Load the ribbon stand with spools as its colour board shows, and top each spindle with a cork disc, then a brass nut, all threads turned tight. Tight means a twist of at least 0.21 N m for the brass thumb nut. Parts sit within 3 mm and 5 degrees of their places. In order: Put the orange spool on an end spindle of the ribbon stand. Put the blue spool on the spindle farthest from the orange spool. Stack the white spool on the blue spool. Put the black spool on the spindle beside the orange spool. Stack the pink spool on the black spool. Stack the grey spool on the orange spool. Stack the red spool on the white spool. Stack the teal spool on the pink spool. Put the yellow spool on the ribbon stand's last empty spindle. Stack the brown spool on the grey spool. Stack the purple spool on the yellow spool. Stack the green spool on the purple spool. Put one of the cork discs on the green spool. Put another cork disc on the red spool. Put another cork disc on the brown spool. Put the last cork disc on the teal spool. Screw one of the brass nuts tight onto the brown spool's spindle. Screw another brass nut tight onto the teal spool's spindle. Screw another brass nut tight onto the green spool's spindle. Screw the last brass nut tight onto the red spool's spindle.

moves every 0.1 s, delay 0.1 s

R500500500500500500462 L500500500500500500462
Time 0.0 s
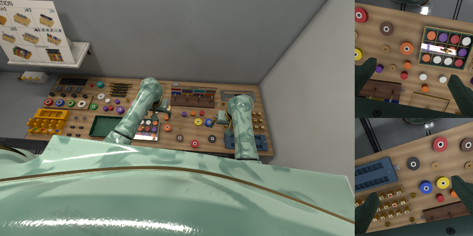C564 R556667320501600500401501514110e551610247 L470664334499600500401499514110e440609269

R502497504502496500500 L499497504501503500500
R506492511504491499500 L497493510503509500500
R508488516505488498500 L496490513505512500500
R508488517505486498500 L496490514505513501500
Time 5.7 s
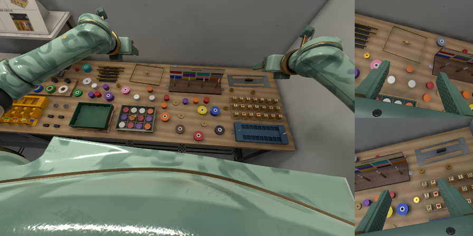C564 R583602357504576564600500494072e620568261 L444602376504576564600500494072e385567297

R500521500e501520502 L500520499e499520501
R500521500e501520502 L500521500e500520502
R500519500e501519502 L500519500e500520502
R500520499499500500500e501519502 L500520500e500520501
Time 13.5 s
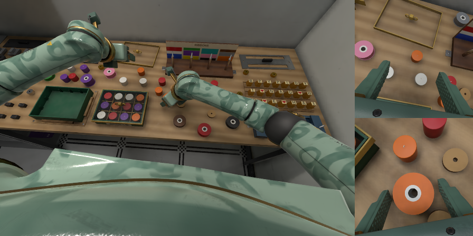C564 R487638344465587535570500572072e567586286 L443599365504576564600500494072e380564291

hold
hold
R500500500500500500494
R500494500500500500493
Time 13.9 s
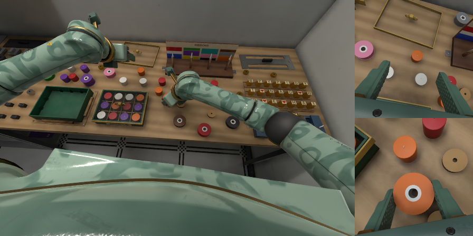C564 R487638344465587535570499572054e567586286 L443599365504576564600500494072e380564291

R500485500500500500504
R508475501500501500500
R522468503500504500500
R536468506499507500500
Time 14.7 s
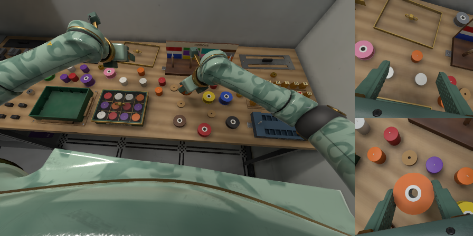C564 R509619348471586541581500558054e583579286 L443599365504576564600500494072e380564291

R553479510500516499500
R553479509500515499500
R552480509500514499500
R545482508500511500500
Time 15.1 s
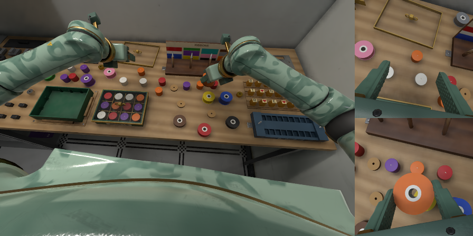C564 R532610352481587546593500538054e596574282 L443600365504576564600500494072e380564291

R533487505500506500500
R519492503500503500500
R508496501
hold
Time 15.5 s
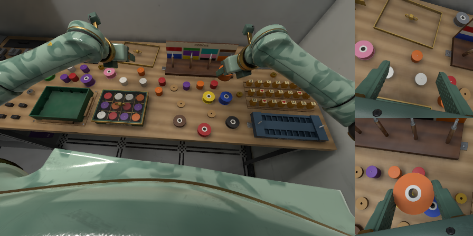C564 R545605354485587548596500530054e604569279 L443600365504576564600500494072e380564291

hold
hold
B501500499
B504502497
B508504493
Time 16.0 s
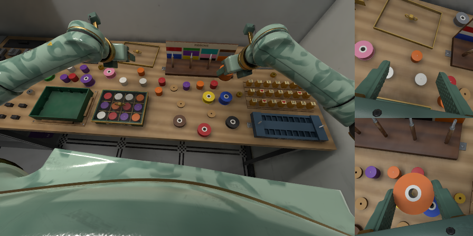C564 R545604354485587548596500530054e605569279 L443600365504576564600500494072e380564291

B513506489
B516508486
B519510484
B522511482
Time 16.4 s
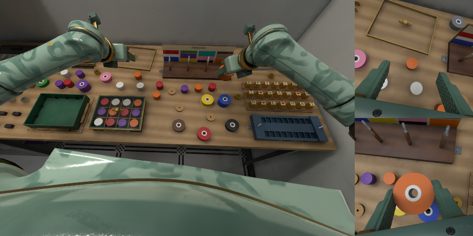C564 R545605354485587548596500530054e604569279 L443600365504576564600500494072e380564289

L499500500 B525512480
B526512478
B526512478
B525512479
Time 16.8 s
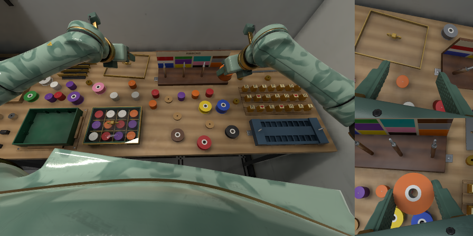C564 R545605354485587548596500530054e605569278 L443600365504576564600500494072e380564288

B524512479
B522511481
B520509483
B517508486
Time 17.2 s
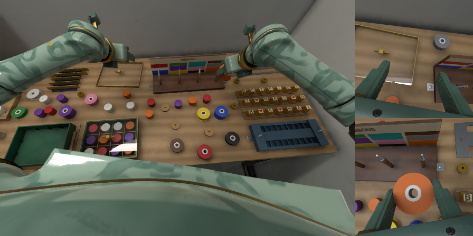C564 R545605354485587548596500530054e605569278 L443600365504577564600500494072e380564289

B513507489
B509504493
B505502496
hold
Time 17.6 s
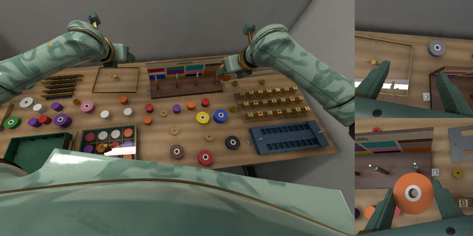C564 R545605354485587548596500530054e605569279 L443600365504577564600500494072e380564291

hold
hold
hold
R500500500
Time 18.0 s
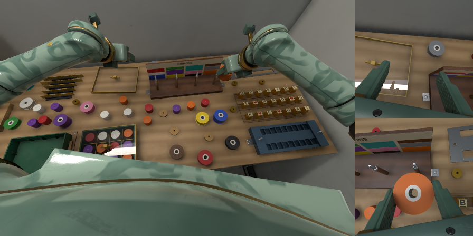C564 R545605354485587548596500530054e605569279 L443600365504576564600500494072e380564291

hold
hold
R498501510
R496503521
R495503524
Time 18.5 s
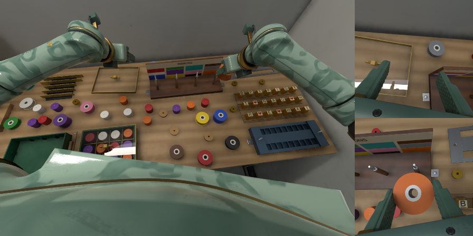C564 R544605358485587548595500530054e602569282 L443600365504576564600500494072e380564291

R495502521
R496502518
R498503515
R499508508
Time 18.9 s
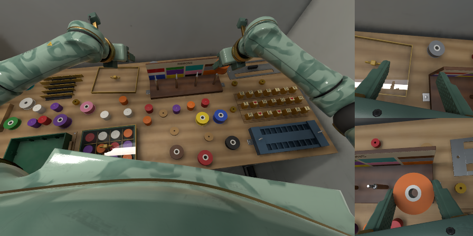C564 R542607366485587547595500530054e596569286 L443600365504576564600500494072e380564291

R499514502
R499522499
R500529499
R500532499
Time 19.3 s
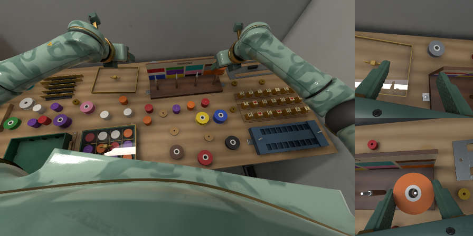C564 R542613368485587548596500530054e595571285 L443600365504576564600500494072e380564291

R500532499
R500531499
R500529499
R500521499
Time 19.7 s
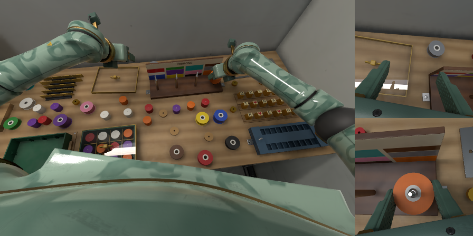C564 R542629368485587548595500530054e591578282 L443600365504576564600500494072e380564291

R500511500
R500504500
R500501499
hold
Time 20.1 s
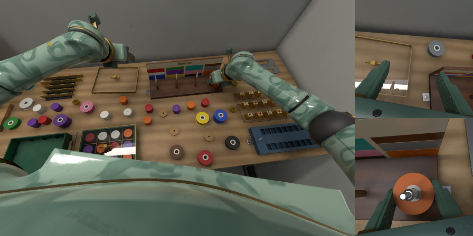C564 R542634368485587548595500530054e591579282 L443600365504576564600500494072e380564291

hold
R500500499500500500511
R500499500
hold
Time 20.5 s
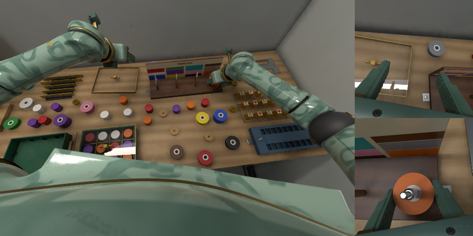C564 R542634368485587548595500530065e591579282 L443600365504576564600500494072e380564291

hold
R500498499 L501499499
R500491499 L508501496500501500500
R500481500 L518504492500503500500
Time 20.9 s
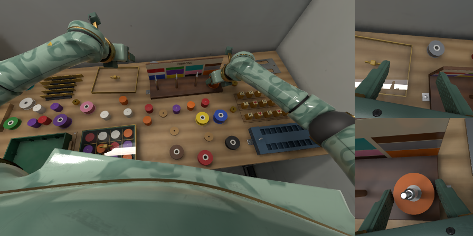C564 R542632368485587548595500530065e591579282 L444600365504576564600500493072e381564291

R501467500 L531508487499505500500
R502456499 L541511483498507500500
R509452497500501500500 L547512481498510501500
R518455494500503500500 L548512480498511501500
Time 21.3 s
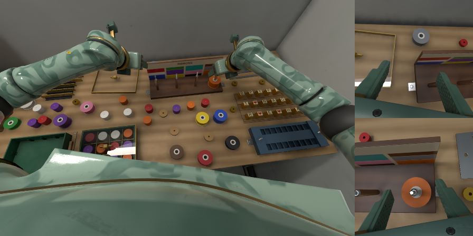C564 R543615367486586548596500529065e596572284 L461604358511578562598500483072e389570296

R532466490501509501500 L549512479498512500500
R543478486502514501500 L549512479497513500500
R549486484503517500500 L548512479497514501500
R551490484503519500500e527496473 L549511479498514501500
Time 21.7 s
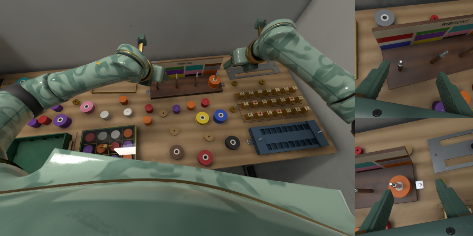C564 R557604363492585552599500515065e605568279 L479609350520580556594500467072e398575300

R551491484503518500500e525496472 L548511479498514501500
R547492484503516500500 L547512479497514501500
R536494487502511500500 L548512479497515501500
R524496492501506499500 L548512479498515501500
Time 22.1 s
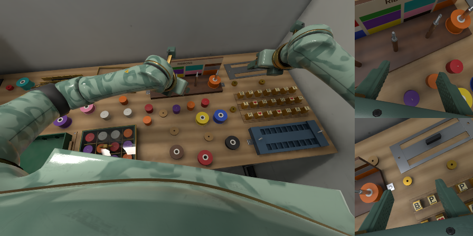C564 R579601355506582557599501488065e618565266 L503616340531583547583500445072e415581305

R512498496 L547512479498514501500
R504499498 L547512479498513502500e538508502
L547512479498512502500
L546512479498511501500
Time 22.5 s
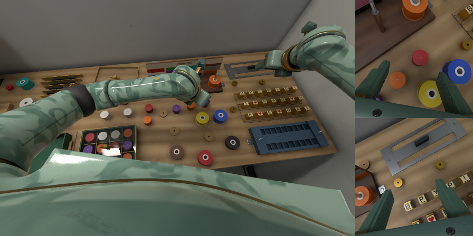C564 R583600354508582557599500486065e619564264 L522620332536585539572501431072e428583306

L545511480498510501500
L543510481499509501500
L534508485500506500500
L522505490500503500500
